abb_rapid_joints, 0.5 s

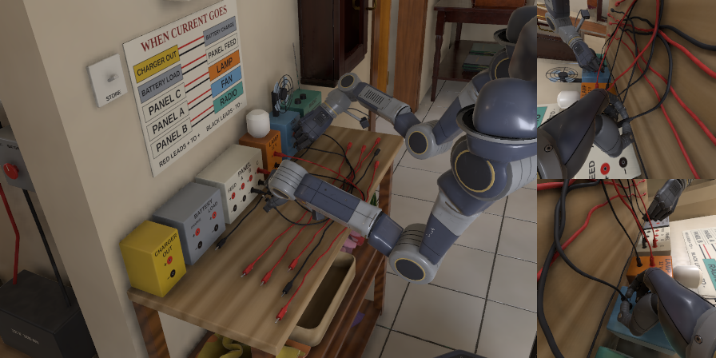R joints 19 43 11 55 43 -83 -129, 650 -303 32, 64 -3 -77, 5 100 0, 1, tips 19 35 107, 19 57 107, 6 46 63, -10 43 56, -22 42 51. L joints -29 29 24 78 25 -68 -101, 595 8 28, 63 0 -78, 0 100 0, 0, tips 16 -36 106, 19 -57 109, 7 -46 61, -10 -43 55, -22 -42 50. Torso joints 553. Base. Camera 61 919 757, 43 -74 -52, -88 -46 -7
T_ROB_R: MoveAbsJ [18.9,43.3,11.1,55.1,42.6,-82.8,-128.7], vmax, fine, tool0;
T_ROB_R: g_MoveTo 1.5;
T_ROB_R: Set_thumb [19.1,34.8,106.9];
T_ROB_R: Set_index [18.6,57.1,106.7];
T_ROB_R: Set_middle [6.1,45.5,62.7];
T_ROB_R: Set_ring [-9.7,43.0,56.1];
T_ROB_R: Set_little [-22.2,42.3,51.0];
T_ROB_L: MoveAbsJ [-29.1,29.1,24.2,78.4,25.0,-68.4,-101.4], vmax, fine, tool0;
T_ROB_L: g_MoveTo 0.0;
T_ROB_L: Set_thumb [16.3,-36.2,105.7];
T_ROB_L: Set_index [19.1,-56.6,108.7];
T_ROB_L: Set_middle [6.8,-45.5,61.5];
T_ROB_L: Set_ring [-10.0,-43.3,55.3];
T_ROB_L: Set_little [-21.9,-42.3,50.4];
Set_torso [553.4];
Set_base [0.0,0.0,0.0];

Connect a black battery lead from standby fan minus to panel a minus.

T_ROB_R: MoveAbsJ [18.9,43.4,11.1,54.8,42.6,-82.6,-128.7], vmax, fine, tool0;
T_ROB_R: g_MoveTo 0.0;
T_ROB_R: Set_thumb [20.8,54.1,94.4];
T_ROB_R: Set_index [22.7,40.7,95.9];
T_ROB_R: Set_ring [-9.9,43.5,55.6];
T_ROB_R: Set_little [-21.8,42.3,51.1];
T_ROB_L: MoveAbsJ [-29.2,26.6,24.3,76.1,26.9,-64.2,-103.6], vmax, fine, tool0;
T_ROB_L: Set_thumb [18.3,-46.1,101.7];
T_ROB_L: Set_index [20.4,-46.6,102.6];
T_ROB_L: Set_middle [6.8,-45.1,62.2];
T_ROB_L: Set_ring [-10.2,-43.4,55.9];
T_ROB_L: Set_little [-21.5,-42.3,50.6];
Set_base [-0.1,0.0,0.0];
